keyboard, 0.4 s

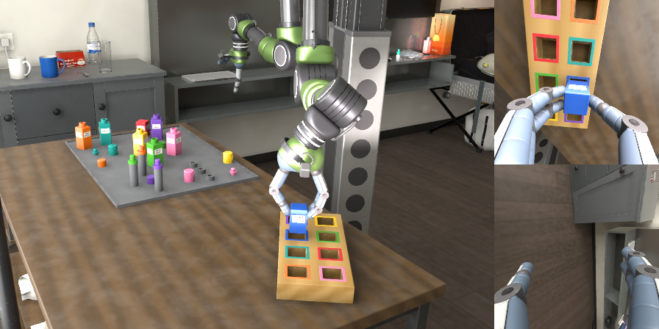R -65 454 2176, -33 77 54, -40 -63 66, 126, tips 0 -75 146, 12 74 147, -12 74 147. L 114 478 990, 2 100 -1, -100 2 8, 29, tips 0 23 145, 12 -23 146, -12 -23 147. Base. Camera 574, 1 36 93, 100 -2 0

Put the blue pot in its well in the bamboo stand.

L> f3 x15
